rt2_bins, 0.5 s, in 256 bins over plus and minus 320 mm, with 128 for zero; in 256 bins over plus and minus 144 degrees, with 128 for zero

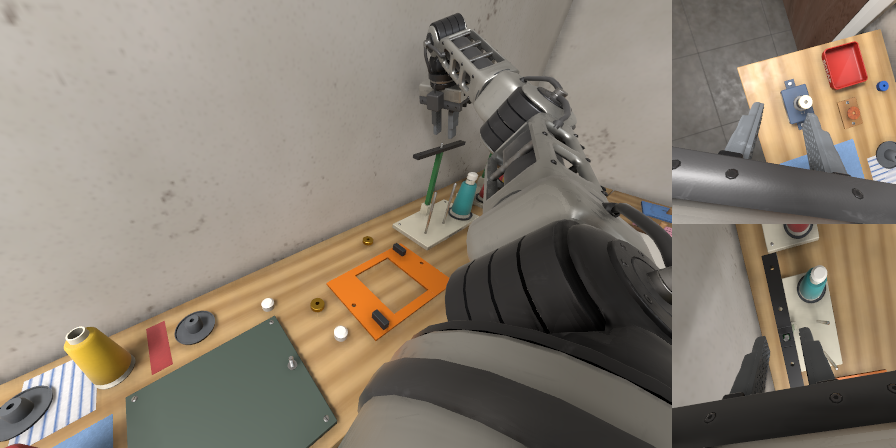R 288 -769 1048, -10 -34 -93, -96 29 0, 32. L 366 356 1002, 33 33 -88, 71 -71 0, 42. Base. Head -52 36. Camera 94 -69 1242, 50 -64 -59, -79 -62 0

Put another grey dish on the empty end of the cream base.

0 130 134 129 127 128 139 152 128 128 128 128 128 128 157 128 128 128 128 128
